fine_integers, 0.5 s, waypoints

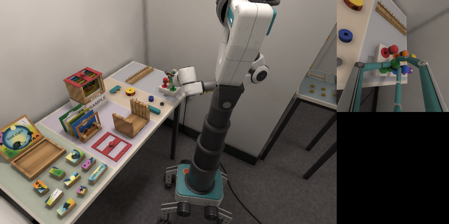R 237 -359 893, 27 -71 -65, -68 -62 40, 26, tips 0 -12 194, 25 2 200, 2 21 195. Base. Camera 180 680 1595, 5 -74 -68, -99 -11 4
23666,-35871,89256,22538,-7790,7003,2576,0,-1213,19446,2450,186,20006,175,2106,19520,0,0,0

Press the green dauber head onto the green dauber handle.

23672,-36112,89216,22571,-7796,6966,2661,0,887,18793,-2368,-1386,17941,1970,-1191,18069,8,-58,6
